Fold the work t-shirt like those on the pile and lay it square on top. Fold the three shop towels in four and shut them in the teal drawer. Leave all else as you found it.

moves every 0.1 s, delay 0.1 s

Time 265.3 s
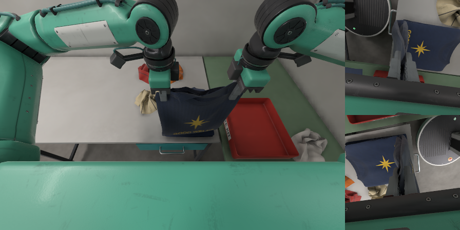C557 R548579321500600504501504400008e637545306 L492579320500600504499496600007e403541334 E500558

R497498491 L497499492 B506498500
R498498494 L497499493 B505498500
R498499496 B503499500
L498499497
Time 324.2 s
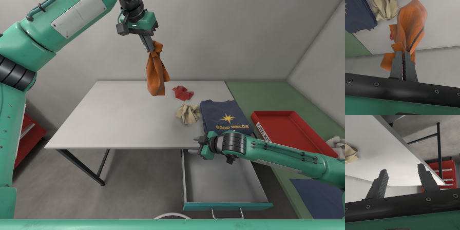C544 R524633337446573542455517412057e641597284 L477542391520589541410500543003e395534324 E500545

R486470525493500513500e495490516 L495498488
R484466529498502510500e489493521 L496499488499500500500
R483463533502504507500 L495499489
R481461532503504505500 L495499488
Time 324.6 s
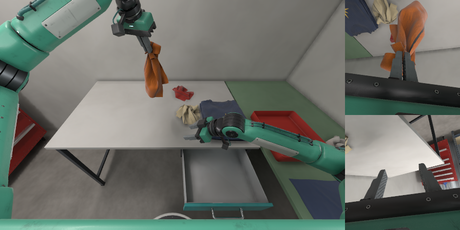C544 R518621349433565536452500412061e638594291 L475542387519590539410500543003e392533322 E500545

R481460531503504505503 L495499488
R482462529503504504500 L496499489499500501500
R484465527503503504500 L497499490
R486469523503503503500 L498498491
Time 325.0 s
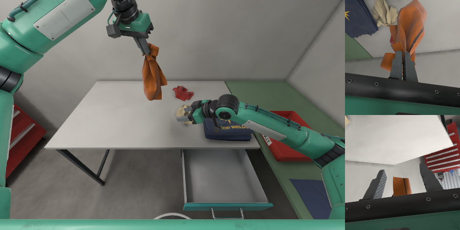C544 R510604363431559542447499415064e630592301 L474543382519590539410500543003e390533321 E500545

R489473519502503503500 L498498491
R491478514 L497499492
R492484510501501502500 L498499494
R496492505
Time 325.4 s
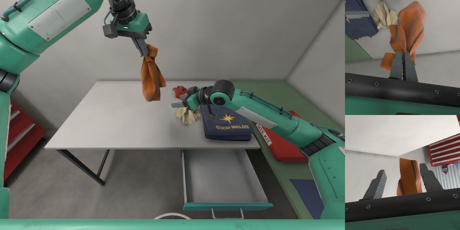C544 R505593372430555546445499417064e623590309 L473542379518590539410500543003e388533320 E500545

R499497501
hold
hold
hold
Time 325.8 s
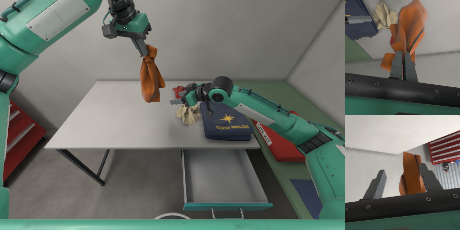C544 R504591373430554547444499417064e622589310 L472542379518591538410500543003e388533320 E500545

hold
hold
R501499498 L501499498
hold
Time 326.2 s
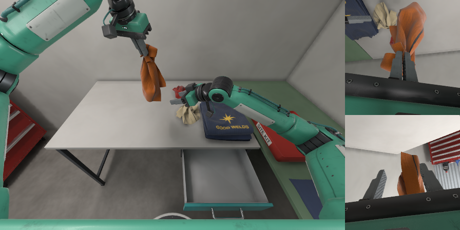C544 R504591373430554547444499417064e622589310 L473542379518591538410500543003e388533320 E500545

hold
hold
hold
hold
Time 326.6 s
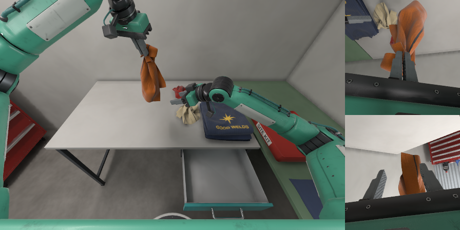C544 R504591373430554547444499417064e622589310 L473542379518591538410500543003e388533320 E500545

hold
hold
hold
hold
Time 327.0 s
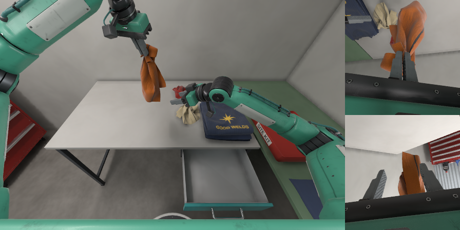C544 R504591373430554547444499417064e622589310 L473542379518591538410500543003e388533320 E500545

hold
hold
hold
hold
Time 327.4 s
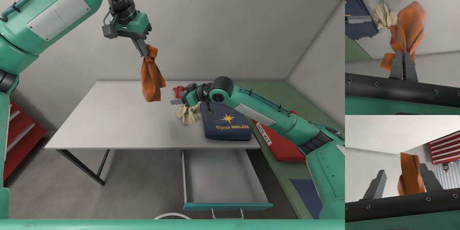C544 R504591373430554547444499417064e622589310 L473542379518591538410500543003e388533320 E500545

hold
hold
hold
hold
hold
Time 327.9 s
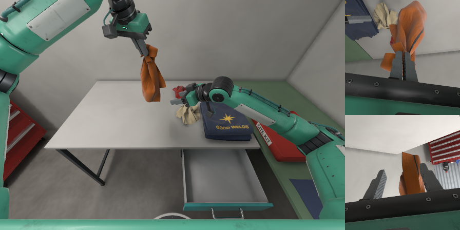C544 R504591373430554547444499417064e622589310 L473542379518591538410500543003e388533320 E500545

hold
hold
hold
hold
hold
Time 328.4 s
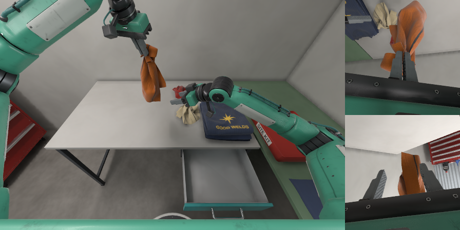C544 R504591373430554547444499417064e622589310 L473542379518591538410500543003e388533320 E500545

hold
R500501501501499500500
R500502504501497501497
R500504507500495501500
R500505509501494501500
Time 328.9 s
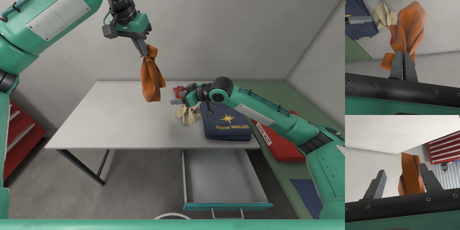C544 R504592374429553546446499416061e623590310 L473542379518591538410500543003e388533320 E500545

R498505510501493502500
R497506510501493502497e496500503
R496506509501493502500
R495505509501493502500
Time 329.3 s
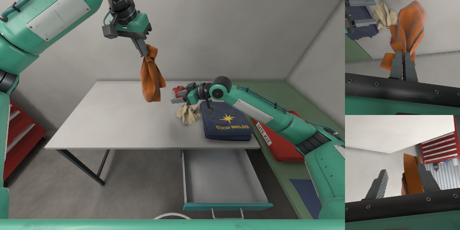C544 R503594379423551539454499411058e622590310 L473542379518591538410500543003e388533320 E500545

R494505508501493501500
R493505507501492501496
R492505506501492502500
R492504506501493502500
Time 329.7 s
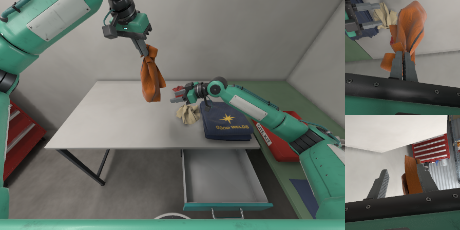C544 R501597383418549530465499406054e618592312 L473542379518591538410500543003e388533320 E500545

R491504504501493502500
R491503503501493502497
R490503502501492502500
R490503501501492502500
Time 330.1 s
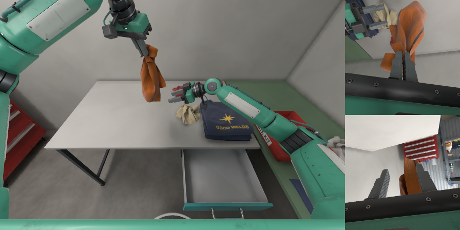C544 R497599385414546522475500403051e613595314 L473542379518591538410500543003e388533320 E500545

R488504500501493502500
R487503500501493502500
R485503499500493502500e482503509
R482502499500493501496
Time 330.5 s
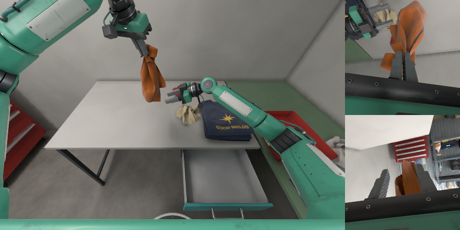C544 R492601386410543512487500401051e606598316 L473542378518591538410500543003e388533320 E500545

R481501499501494501500
R480500499501495501496 L500499499
R481501497500497501500
R483500496
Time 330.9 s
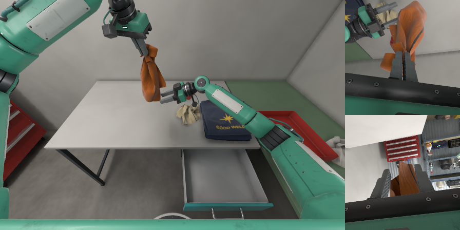C544 R484602386409541504496501400045e599599320 L473542379518591538410500543003e388533320 E500545

R487500496
R491499497
R495499498
hold
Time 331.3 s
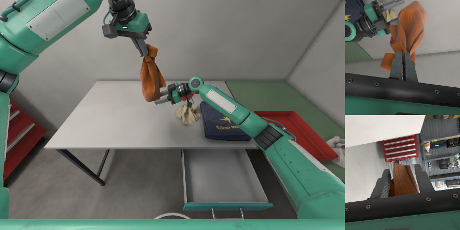C544 R478602385409541503497500400045e595599321 L473542379518591538410500543003e388533320 E500545

hold
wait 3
R501498499
hold
hold
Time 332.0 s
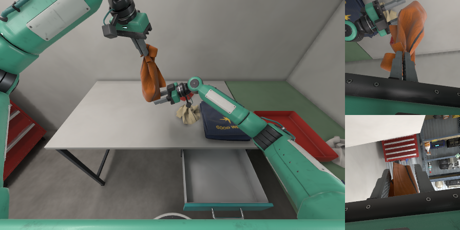C544 R478602385409541503497500400045e594599321 L473542379518591538410500543003e388533320 E500545

hold
R501499499500500500479
hold
hold
R500499498
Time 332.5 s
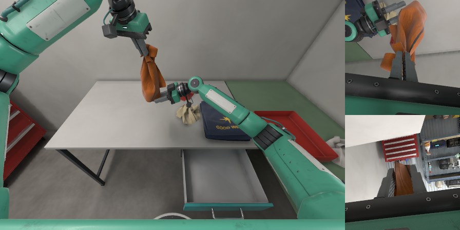C544 R478602385409541503497500400024e594599321 L473542379518591538410500543003e388533320 E500545

R500499498500500500476
hold
hold
hold
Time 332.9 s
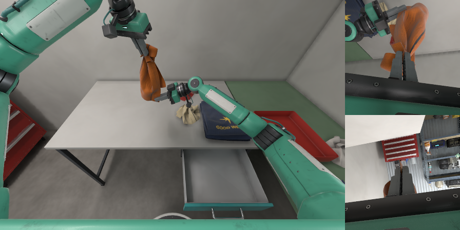C544 R478602385409541503497500400002e594599321 L473542379518591538410500543003e388533320 E500545

hold
hold
hold
hold
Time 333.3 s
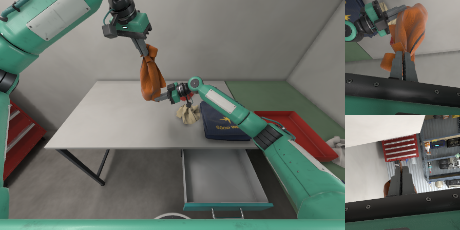C544 R478602385409541503497500400002e594599321 L473542379518591538410500543003e388533320 E500545

hold
hold
hold
hold
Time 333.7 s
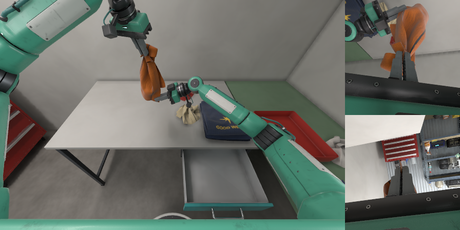C544 R478602385409541503497500400002e594599321 L473542379518591538410500543003e388533320 E500545

hold
hold
hold
hold
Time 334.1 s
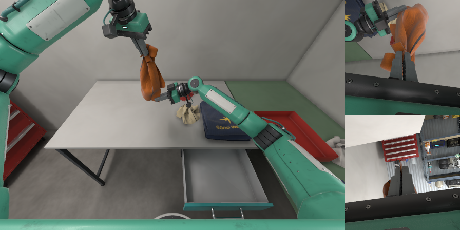C544 R478602385409541503497500400002e594599321 L473542379518591538410500543003e388533320 E500545

hold
hold
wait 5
R504495499500500498500 L497500499500501500500
R507490499500500495500 L493501499
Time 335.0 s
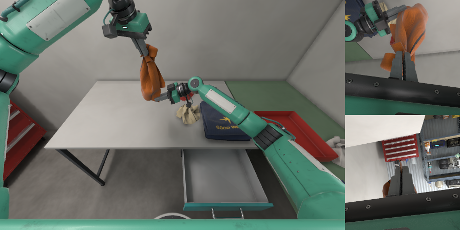C544 R478602385409541503497500400002e594599321 L473542379518591538410500543003e388533320 E500545

R510485499500500493500 L489502499500502500500
R512482499500500491500 L485503499500503500500
R515480499500499489500e506471509 L482504500500503500500
R516478499500499488500e505466510 L481506500500504500500
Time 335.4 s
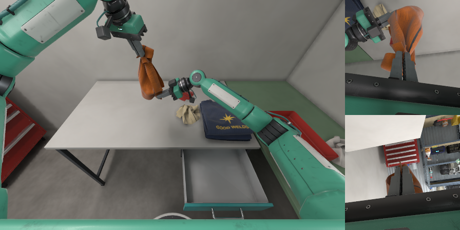C544 R482597385413549503497500400002e597592323 L468543379519591538411500546003e384535318 E500545

R515476499500500488500 L481508500500504500500
R512478499500500488500 L482509499500504500500
R509479499500500487500 L483509500500505500500
R506479499501500487500 L483510500500505500500
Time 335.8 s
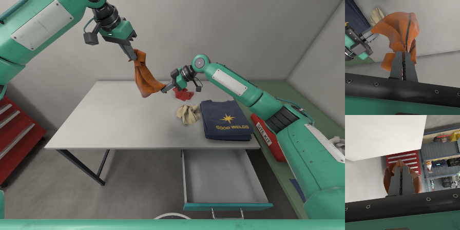C544 R488588385423564502497501400002e599578327 L460547379522591536414500551003e378539315 E500545

R503479499503500488500 L484512500500505500500
R502480499504500488500 L485513500501505500500
R502480499505500489500 L487514500501506500500
R502480499506500489500 L489515500502507499500
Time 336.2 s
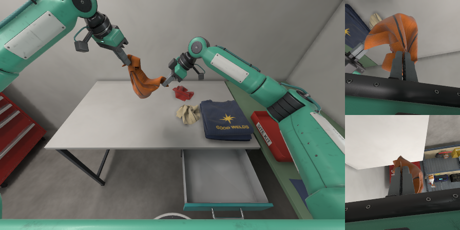C544 R490579385436577505497504400002e596566330 L453553380525591535418500557003e373544311 E500545

R502481499506500489500 L490516500502507498500
R502481498506501488500 L490517501502507498500e489512491
R502482498505501488500 L491517500502506499500e490510491
R501482498505500489500 L493518499502506499500
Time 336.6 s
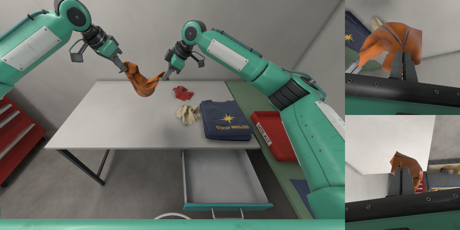C544 R490572385450586512498513401002e592555332 L448560381530589534424501565003e367550307 E500545

R502482499505500489500e487473501 L494519500501507499500
R502482499506501489500e486472501 L495518500501507498500
R501482498506502489500 L496518499502507498500
R500482499506502490500 L498516499503507498500
